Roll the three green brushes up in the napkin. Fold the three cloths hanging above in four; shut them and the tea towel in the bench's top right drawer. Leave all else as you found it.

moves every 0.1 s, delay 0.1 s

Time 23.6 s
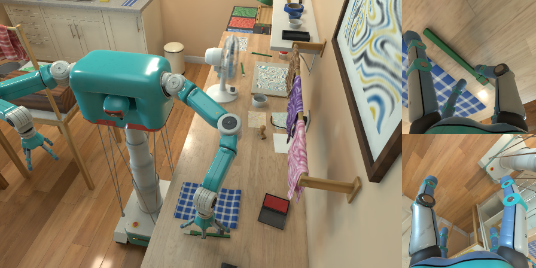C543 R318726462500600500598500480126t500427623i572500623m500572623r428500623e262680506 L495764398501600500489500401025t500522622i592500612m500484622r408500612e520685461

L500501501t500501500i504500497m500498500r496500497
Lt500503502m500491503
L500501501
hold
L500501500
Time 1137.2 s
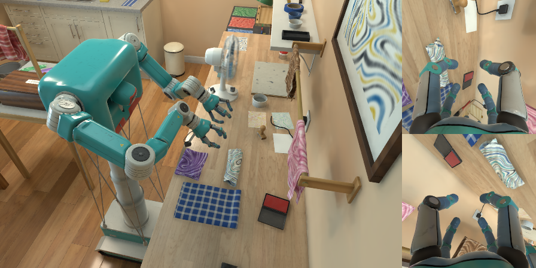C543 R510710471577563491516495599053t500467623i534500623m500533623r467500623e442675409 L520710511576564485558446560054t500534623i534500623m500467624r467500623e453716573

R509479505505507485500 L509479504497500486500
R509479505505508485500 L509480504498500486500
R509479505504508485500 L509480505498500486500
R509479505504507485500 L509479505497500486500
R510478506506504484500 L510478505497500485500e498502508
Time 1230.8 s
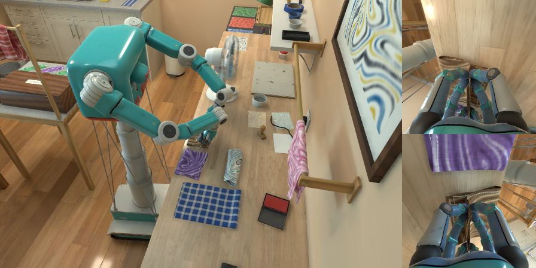C543 R493765524464592516452467581006t500491622i510500622m500510621r491500621e453704475 L499765556460592499575533556007t500511621i508500621m500491621r490500622e471683599

R500503500 L499503500
hold
hold
hold
hold
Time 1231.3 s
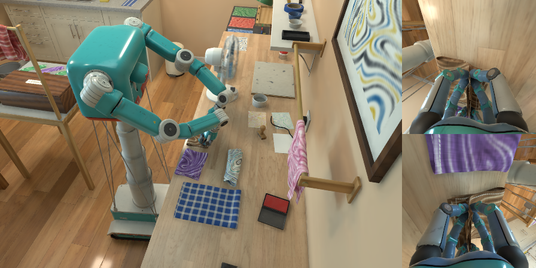C543 R493766524462591517453466581006t500491622i510500622m500510621r491500621e454704477 L499767556459591499575534557007t500511621i508500621m500491621r490500622e468686593

hold
hold
hold
hold
hold
hold
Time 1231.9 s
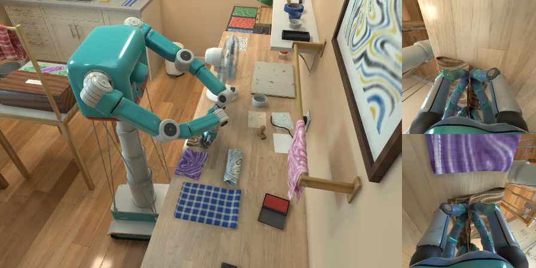C543 R493766524462591517453466581006t500491622i510500622m500510621r491500621e454704476 L499767556459591500575534557007t500511621i508500621m500491621r490500622e468686593

hold
hold
hold
hold
hold
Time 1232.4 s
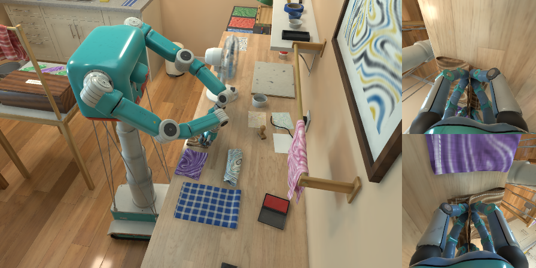C543 R494766524462591516453466581006t500491622i510500622m500510621r491500621e454704476 L500767556459591500575534557007t500511621i508500621m500491621r490500622e468686593

hold
hold
hold
hold
hold
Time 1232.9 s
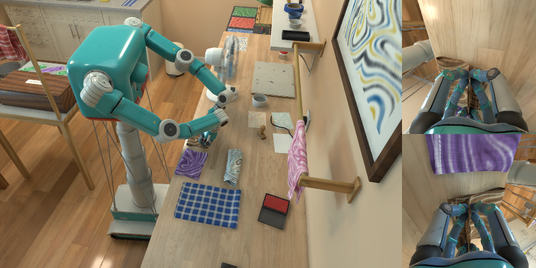C543 R494766524462591516453466581006t500491622i510500622m500510621r491500621e454704476 L500767556459591500575534557007t500511621i508500621m500491621r490500622e468686593

hold
hold
hold
hold
hold
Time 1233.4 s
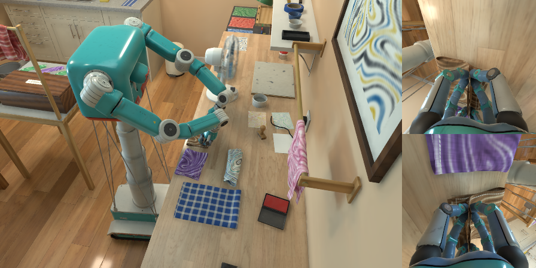C543 R494766524462591516453466581006t500491622i510500622m500510621r491500621e454704476 L500767556459591500575534557007t500511621i508500621m500491621r490500622e468686593

hold
hold
hold
hold
hold
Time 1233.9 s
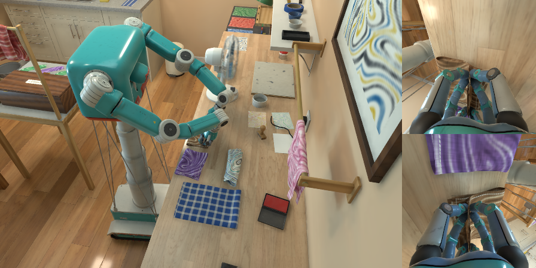C543 R494766524462591516453466581006t500491622i510500622m500510621r491500621e454704476 L500767556459591500575534557007t500511621i508500621m500491621r490500622e468686593

hold
hold
hold
hold
hold
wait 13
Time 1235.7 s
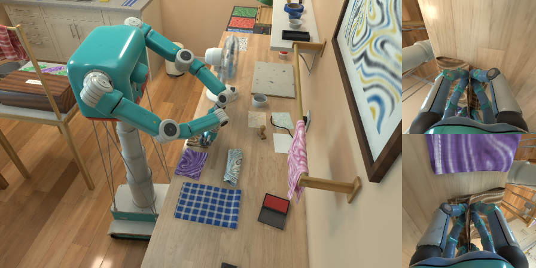C543 R494766524462591516453466581006t500491622i510500622m500510621r491500621e454704476 L500767556459591500575534557007t500511621i508500621m500491621r490500622e468686593

hold
Rm500496498
R499498500500500499500t500501499i496500498r503500498 L499498500500500499500
R500498500t500499500i499500499m500499499r501500499 Lt500499500i500500499m500501499r502500499
R500499500500500499500t500495501i503500500m500503501r496500501 L500498501499500498500t500504501i506500501m500495501r497500500
R500499500499500498500t500491502i509500501m500508502r491500502 L501499500499500498500t500508501i510500502m500491501r492500501
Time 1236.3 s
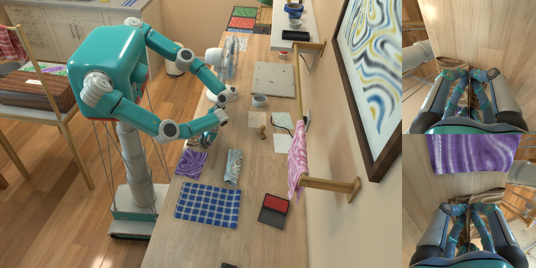C543 R494766524463591516453466582007t500490621i510500622m500510621r491500621e454704476 L500767556459591500575534557007t500511621i508500621m500491621r490500622e469685595

R500498500499500496500t500493502i507500502m500507502 L501498500499500497500t500506501m500492502
R501498500500500496500t500493500i509500501m500509501r491500501 L500498499499500497500t500507501i509500501m500491501r491500501
R501498500500500496500t500497500i505500500m500505500r495500500 L501498500499500496500i506500501m500494501
R503498499499500495500t500496500i505500500m500504500r496500500 L503498499499500495500
R505497498498500494500t500498500 L506497499499500494500t500502500
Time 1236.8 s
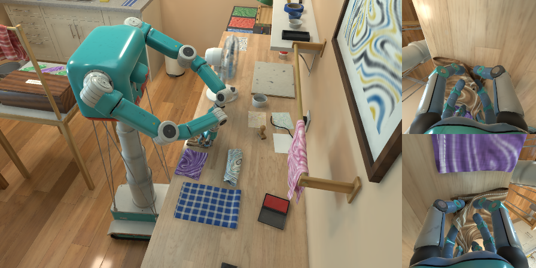C543 R495766524468594516451470582026t500480623i519500623m500520623r481500623e453704474 L501767556464593498577531556027t500520623i520500623m500480623r480500623e471683600

R507497498498500493500 L507497499499500493500t500501500
R507497499499500493500t500499500m500502500r498500500 L507497499499500493500t500501500i501500500m500499500r499500500
R506497499499500493500m500501500 L506497498499499493500r499500500
R506496499499500493500t500498500i502500500m500502500r498500500 L506496498498499493500t500502500i502500500m500498500r498500500
R507490498498500493500 L506490499498500493500e507485509
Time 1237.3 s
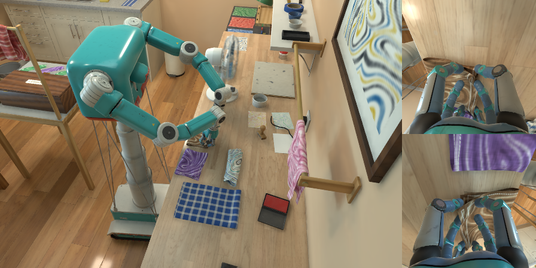C543 R499766523480597513448478582031t500478623i522500623m500522623r478500623e453704472 L505766555476597496580522556031t500522623i522500623m500478623r478500623e474680604

R507484498498500493500t500498500i502500500m500502500r498500500 L507484499499500493500t500502500i502500500m500498500r498500500
R507481499499500493500 L507480499499500493500i502500500m500498500r498500500
R506482498499500494500 L506481498498500493500
R504488499499500496500 L503488499
hold
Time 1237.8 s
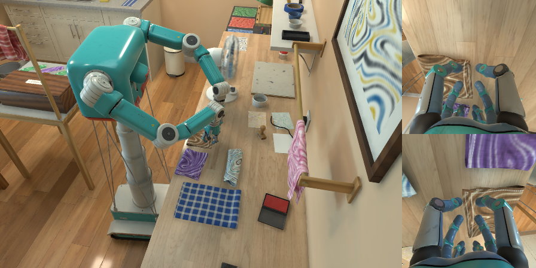C543 R503759522492599510446487583035t500475623i524500623m500524623r476500623e453703468 L509759554489599493582513555036t500525623i524500623m500476623r476500623e477671609

R499498500
hold
R499497500500501499500t500496500i504500500m500504500r496500500 L499496500500500499500t500504500i504500500m500496500r496500500
R502487501500504494500t500495500i505500500m500505500r495500500 L501487501501499493500t500505500i505500500m500495500r495500500
R504477500499508489500 L502477502501497487500
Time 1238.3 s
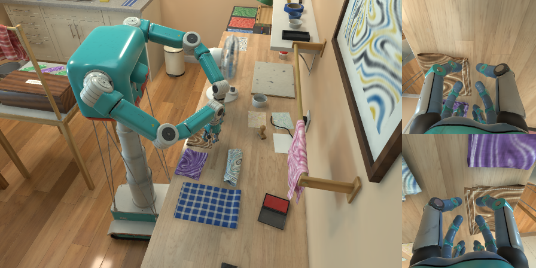C543 R504757522495599510446489584039t500473623i526500623m500526623r474500623e454702467 L509757554491599493582511556040t500527623i526500623m500474623r474500623e477670610

R505472500499511486500 L502471502500496485500
R505472500499511485500 L501471503500496485500e503461508
R506472501499511486500 L502471503500496484500
R506473500498511486500 L502472502500496484500
R506473500498511486500 L502472502500496485500
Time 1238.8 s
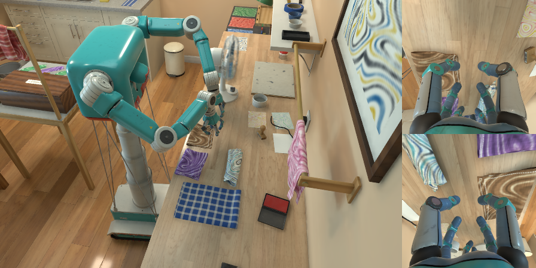C543 R508743522522597506462502593045t500470623i529500623m500529623r470500623e453701462 L512743555520598494578488561046t500530623i530500623m500470623r470500623e479651615

R506473501499511486500 L502472503500496485500
R506473501499511486500 L502473503501495485500
R505474501499511485500t500496500i504500500m500504500r496500500 L502474502501496484500t500504500i504500500m500496500r496500500
R505475501502510485500 L503475502500497485500e495479496
R505476501506508485500i504500500 L504476503499499485500
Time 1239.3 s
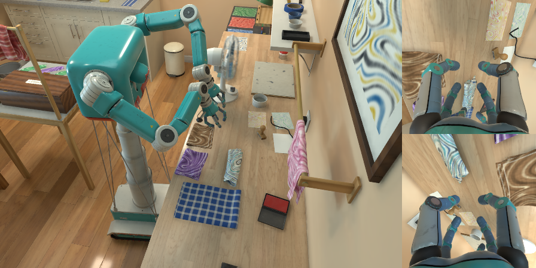C543 R512729522548588498484511598049t500468623i531500623m500531623r469500623e454699461 L514729557547588497567466566049t500532623i531500623m500469623r469500623e477637614

R505477501508507485500m500502500 L505477503499500485500
R505478501508508485500 L505479503499500485500
R505479501508508486500 L505478503499500485500
R505479501508507486500 L505479503499500485500
R505479501508508485500 L505479503499500485500
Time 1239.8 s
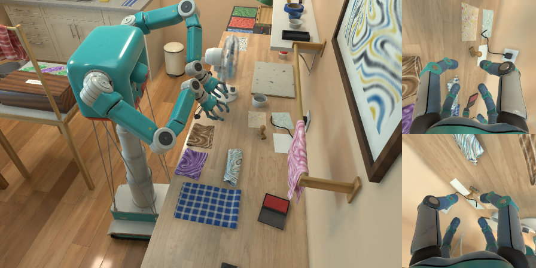C543 R516718522569572501500499600054t500466623i534500623m500534623r467500623e452701459 L518717558569572495556451567054t500533623i534500623m500466623r466500623e475630614

R505479501508508484500 L505479503499499485500
R505479502508507485500 L505478503499500486500
R505479501508508485500 L505479503499500485500
R505478501508508485500 L505479504499500485500e498496496
R505479502508508485500 L504479503499500485500e498496495
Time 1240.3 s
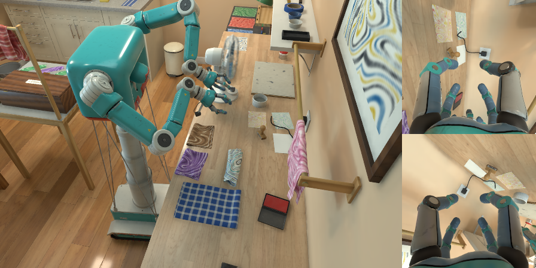C543 R519706523586550499512482598054t500466623i534500623m500534623r467500623e450704460 L522706560586550494540439569054t500534623i534500623m500466623r466500623e475627615

R505479502508508485500 L505478503499500485500e498497495
R504481502508507486500 L505481503499500486500
R502488501505504491500 L503488502500500492500
R500495500
L499498500500500499500
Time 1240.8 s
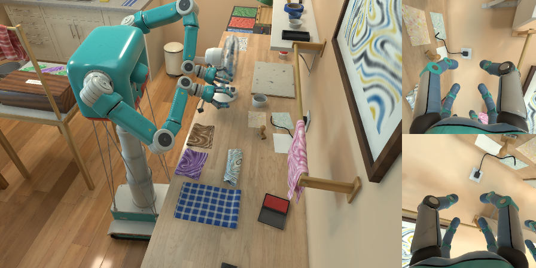C543 R522698524595531494517467593054t500466623i534500623m500534623r467500623e450706463 L524698561595531493527433569054t500534623i534500623m500466623r466500623e474626613

hold
hold
hold
B500500497
B500500492
B500500484
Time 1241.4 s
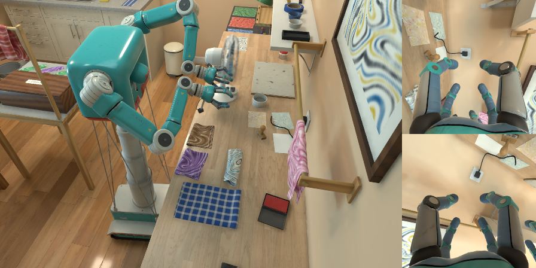C543 R522698523595531494517468593054t500466623i534500623m500534623r467500623e450706463 L525698561595531493527433569054t500534623i534500623m500466623r466500623e474626613

B499500477
L498498499 B499499471
B499498466
R500499499 L500498499 B499497460
B499496456
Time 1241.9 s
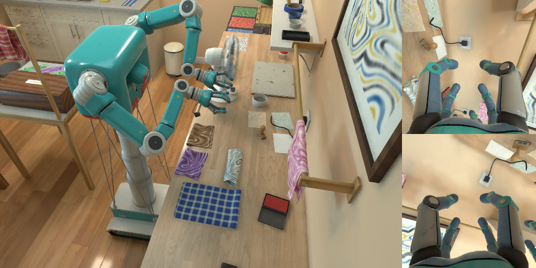C543 R518698512594531484526468591054t500466623i534500623m500534623r467500623e442706459 L524697549594531484533433566054t500534623i534500623m500466623r466500623e479626606

R500499499 L500499499 B499495450
B498493446
B498491440
L499499500 B498489436
R500499499 B498487431
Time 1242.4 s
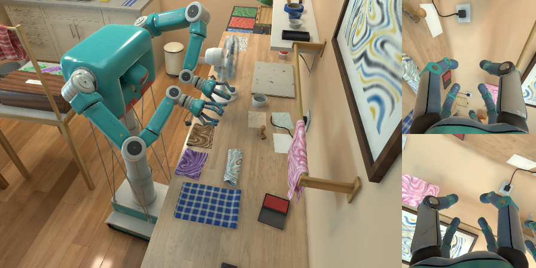C543 R508698489589531466543468584054t500466623i534500623m500534623r467500623e423706452 L521697524589531466546433559054t500534623i534500623m500466623r466500623e487626590

L499499499 B498485427
R499499500 B499483423
B499480421
R499499499 B500478419
B501476413
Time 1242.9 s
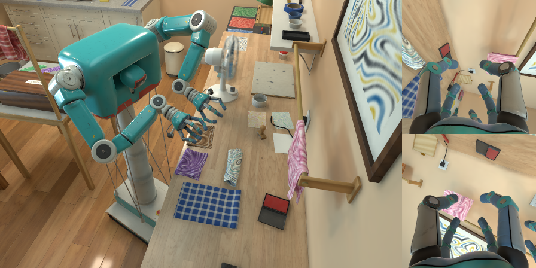C543 R486698462577531444564468570054t500466623i534500623m500534623r467500623e396706449 L508697493577531444559433544054t500534623i534500623m500466623r466500623e493626566

R499499499500501500500 L499499499 B502473415
B502471420
B502468422
B502465426
B502462426
